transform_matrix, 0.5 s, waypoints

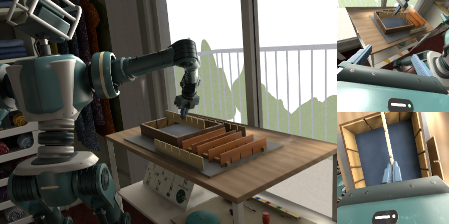R 316 -493 101, 42 27 -87, 54 -84 0, 2. L 363 66 270, -10 -86 -50, -99 8 7, 110. Base. Camera -1193 -496 479, 97 5 -23, 2 -99 -11
right matrix: 0.731 0.541 0.416 0.316 0.472 -0.841 0.265 -0.493 0.493 0.003 -0.870 0.101; gripper: 0.002
left matrix: 0.020 -0.994 -0.103 0.363 -0.505 0.079 -0.859 0.066 0.863 0.069 -0.501 0.270; gripper: 0.110
base: 0.000 0.000 0.000

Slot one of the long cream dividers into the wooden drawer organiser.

right matrix: 0.731 0.542 0.415 0.316 0.472 -0.841 0.266 -0.493 0.493 0.002 -0.870 0.094; gripper: 0.000
left matrix: 0.020 -0.994 -0.103 0.363 -0.506 0.079 -0.859 0.066 0.862 0.069 -0.501 0.270
